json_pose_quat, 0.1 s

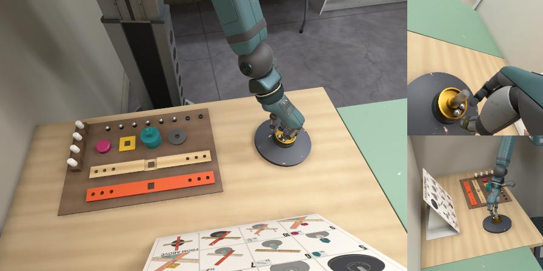R 435 556 75, 0 0 -100, 58 81 0, 12, tips 15 27 125, 16 64 125, 7 44 65. Base. Camera 774 392 605, -51 -9 -86, -9 99 -5
{"arm": {"position": [0.435, 0.556, 0.075], "rotation": [0.000, -0.304, -0.953, -0.002], "gripper": 0.012, "thumb": [0.015, 0.027, 0.125], "index": [0.016, 0.064, 0.125], "middle": [0.007, 0.044, 0.065]}, "base": [0.000, 0.000, 0.000]}

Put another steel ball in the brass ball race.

{"arm": {"position": [0.426, 0.510, 0.073], "rotation": [0.000, -0.319, -0.948, -0.002], "gripper": 0.013, "index": [0.016, 0.066, 0.126], "middle": [0.006, 0.044, 0.071]}}
